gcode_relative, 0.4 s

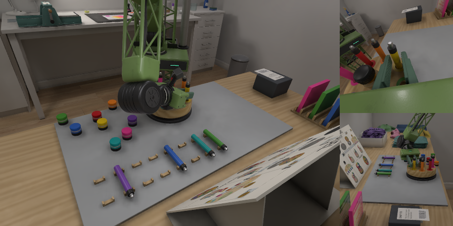R 745 175 88, -72 62 -31, 65 76 0, 25. Base. Camera 1386 93 442, -82 3 -57, -1 100 6

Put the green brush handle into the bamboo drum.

G91 G1 X14.1 Y-10.4 Z13.9 A-0.5 B0.1 C-0.5 S25.2
